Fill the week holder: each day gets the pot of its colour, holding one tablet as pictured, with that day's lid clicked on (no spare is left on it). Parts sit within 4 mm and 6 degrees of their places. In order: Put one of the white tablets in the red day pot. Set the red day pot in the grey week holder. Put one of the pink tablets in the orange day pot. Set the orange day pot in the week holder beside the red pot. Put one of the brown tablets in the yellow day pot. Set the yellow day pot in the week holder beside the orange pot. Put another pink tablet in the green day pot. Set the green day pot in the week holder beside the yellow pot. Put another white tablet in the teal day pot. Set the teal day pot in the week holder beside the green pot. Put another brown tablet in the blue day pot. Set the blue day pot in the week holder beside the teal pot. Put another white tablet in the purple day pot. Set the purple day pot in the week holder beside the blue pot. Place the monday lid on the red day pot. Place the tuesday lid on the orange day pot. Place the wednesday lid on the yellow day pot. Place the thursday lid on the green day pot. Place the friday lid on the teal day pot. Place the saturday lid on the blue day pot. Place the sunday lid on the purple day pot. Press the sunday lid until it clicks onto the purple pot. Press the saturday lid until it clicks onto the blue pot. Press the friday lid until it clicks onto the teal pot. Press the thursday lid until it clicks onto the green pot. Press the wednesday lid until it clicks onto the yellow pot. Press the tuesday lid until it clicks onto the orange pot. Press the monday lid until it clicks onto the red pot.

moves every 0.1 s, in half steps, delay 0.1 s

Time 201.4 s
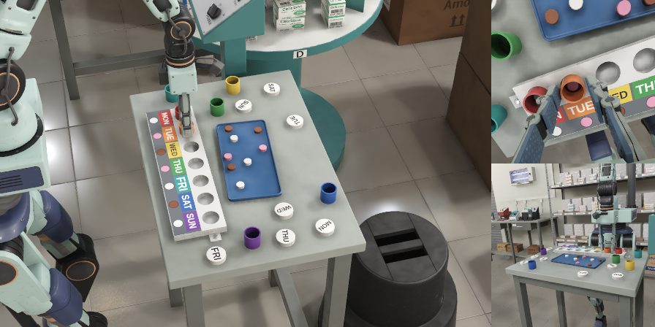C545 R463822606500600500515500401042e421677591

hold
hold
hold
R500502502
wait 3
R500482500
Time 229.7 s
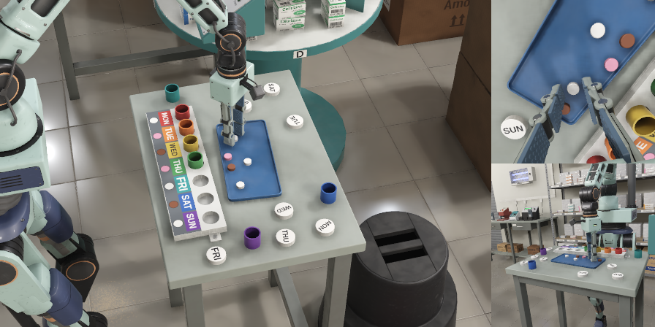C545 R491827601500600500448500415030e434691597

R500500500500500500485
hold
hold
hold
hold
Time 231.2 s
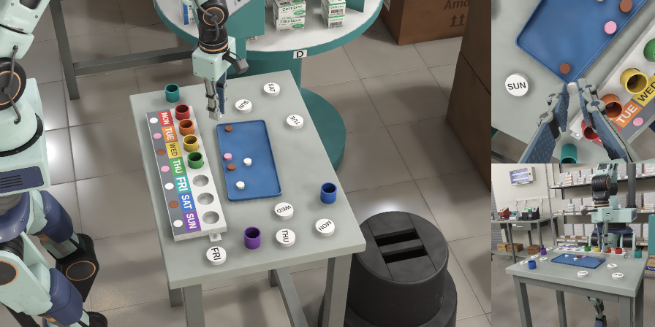C545 R480816613501600500455501411016e423682599

R429494572498486500500e449490529
R430498574500488500500e452494533
R431502572500488502500
R435508569500488502500
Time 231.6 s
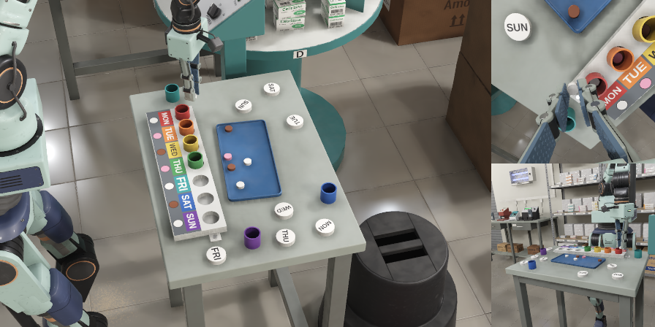C545 R465815628500600500464500407016e412680604

R441516559500488500500
R456520544500492500500
R473520526500494502500
R488512513
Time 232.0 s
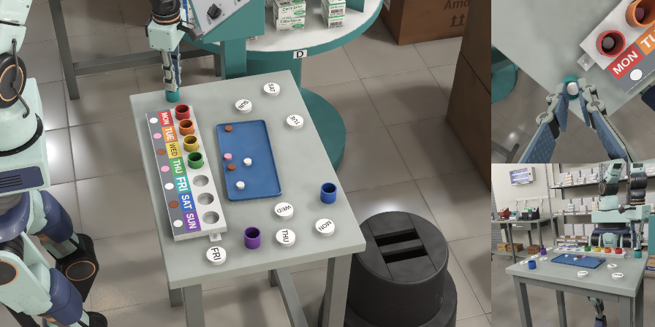C545 R453819639500600499471499404016e405681610

hold
hold
hold
hold
R500500500500500500533
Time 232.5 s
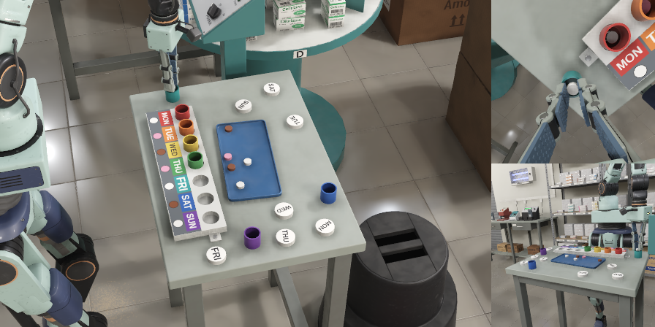C545 R452820640499600500472500404016e406681611

hold
hold
hold
hold
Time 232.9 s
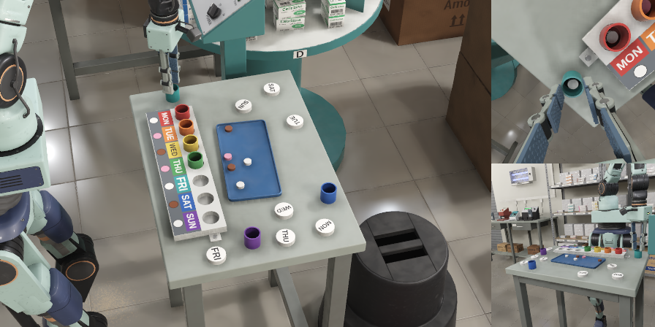C545 R452820640499600500472500404039e406681611

hold
hold
hold
R502508502
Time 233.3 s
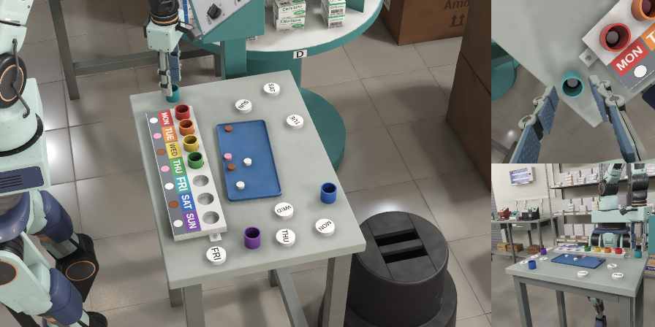C545 R452820640499600500472500404049e406681611

R502516502
R502522502
R500520500
hold
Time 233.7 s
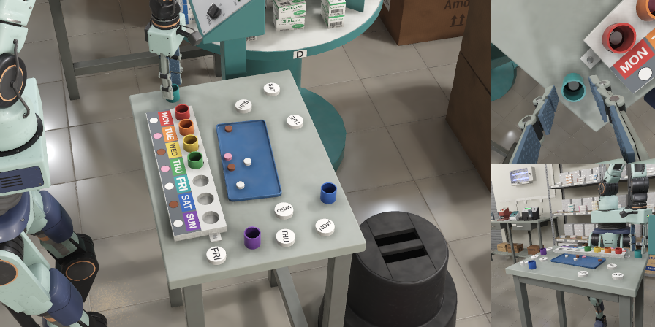C545 R453823641499600500472499404049e407683612

hold
R500500500
R500502500500500500479
hold
R500500500
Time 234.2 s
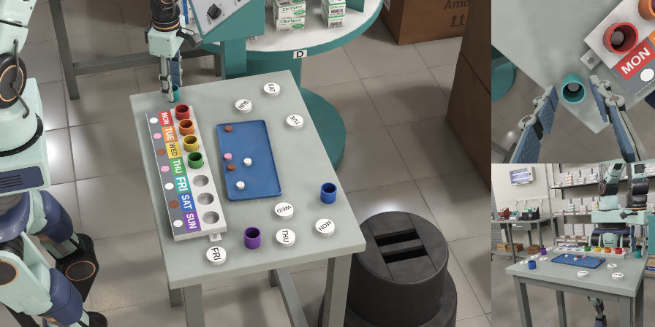C545 R453824641499600500472500404049e408684613

hold
hold
hold
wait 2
R503478493
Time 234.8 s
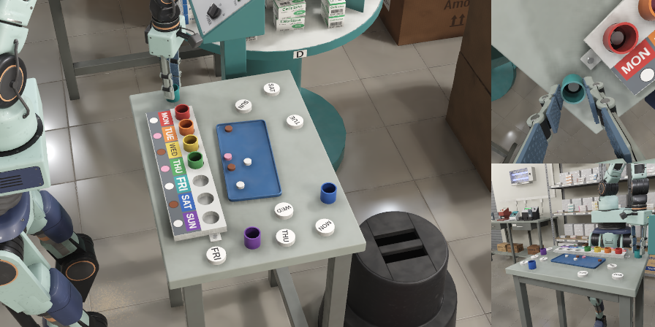C545 R453824641499600500472500404033e408684613

R504454481500500502500
R511440455503500504500
R519442426501500506500
R524450409501500506500
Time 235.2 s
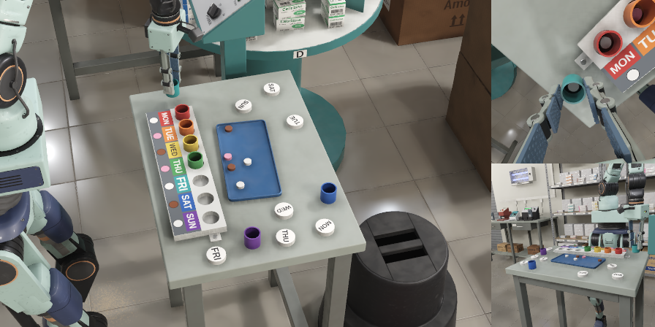C545 R454816636499600501472500404033e406679607

R525462405501500506500
R526474400501502506500
R527480396499502506500
R528488398499500506500
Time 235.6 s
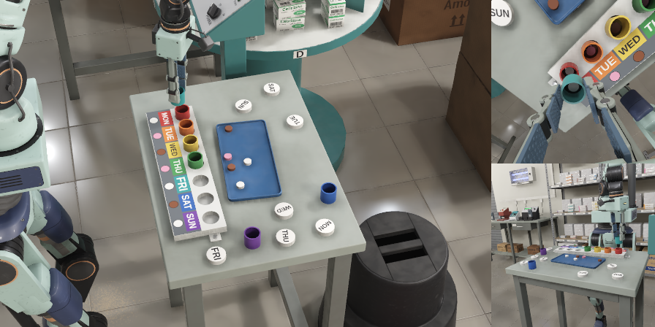C545 R460807616495600502472501404033e409671593

R528494398501500506500
R528500398501500506500
R528504398501500504500
R528514398499500504500
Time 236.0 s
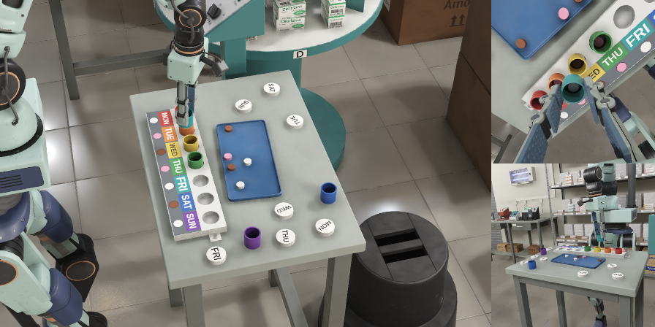C545 R466805593490599504471501404033e415670583

R526522400499500504500e544520478
R526534409501500504500e553528481
R522544420501500504500
R515546446
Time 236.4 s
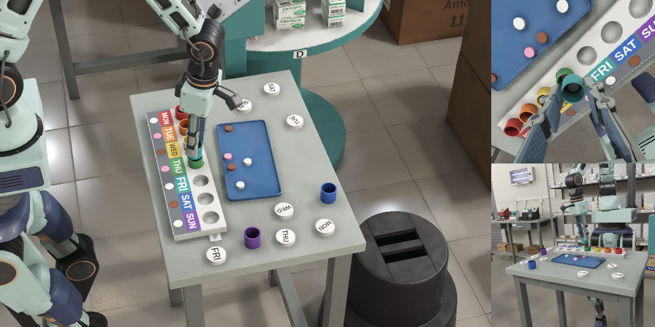C545 R472810572487599505471501404033e424674577

R507538476500500502500
R501522494
hold
hold
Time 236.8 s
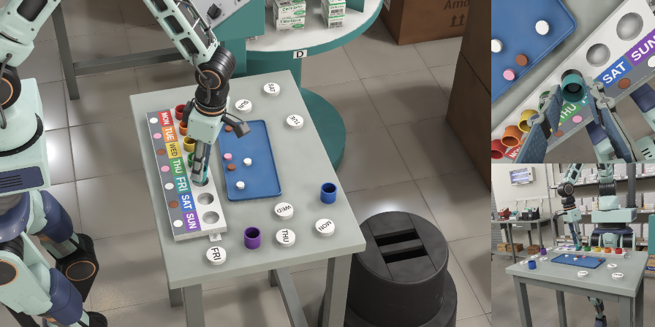C545 R474818564485599505471501404033e433679575

hold
hold
hold
R502504500
R504510499498500500500
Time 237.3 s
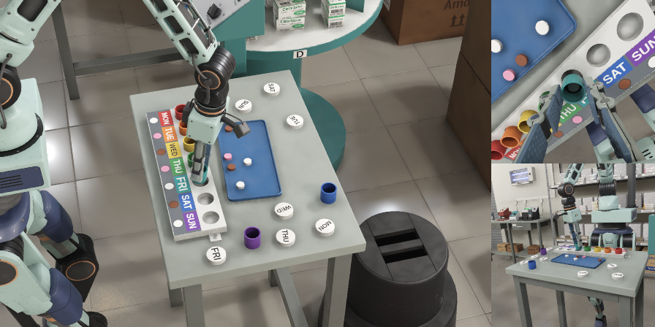C545 R474818564485599505471501404033e433679575

R506510499
R504506499
R502502500
R502502500500500498500
